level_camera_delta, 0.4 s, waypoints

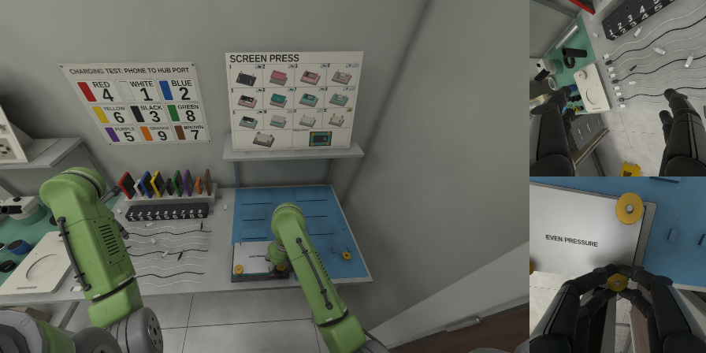R 56 653 275, -1 100 -1, 97 1 22, 0, tips 19 -8 145, 18 8 145, -18 8 145, -18 -8 145. L -489 499 320, -46 86 21, 81 50 -29, 126, tips 18 74 147, 18 -74 146, -18 -74 146, -18 74 147. Base. Camera 722, 0 67 74, 100 0 0

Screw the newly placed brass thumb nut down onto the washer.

R500500500501514499500t499502499i500497499m500497499r500504498 L500500500500500500500t500500500i500500500m500500500r500500500 B500500500
